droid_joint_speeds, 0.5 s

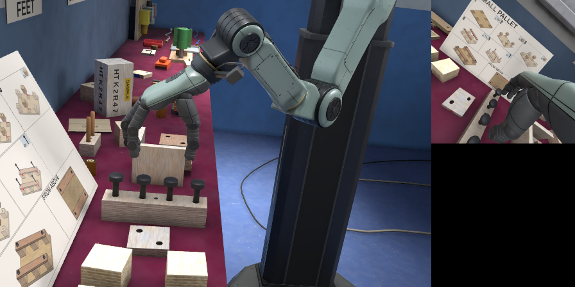R joints 48 24 102 -23 -96 32, 437 -494 145, 0 0 -100, 2 -100 0, 85, tips 19 4 149, 27 108 150, 6 108 150, -17 109 145. Torso joints 646. Base. Camera 1261 -464 478, -93 8 -35, 4 99 11

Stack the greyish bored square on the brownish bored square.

[-0.22, 0.28, -0.63, -0.10, 0.23, 0.29, 0.26, 0.000, 0.000, 0.000, 0.000, 0.000, 0.000, 0.000, 0.000, 0.000, 0.000, 0.000, 0.000, 0.000, 0.000, 0.000, 0.000]
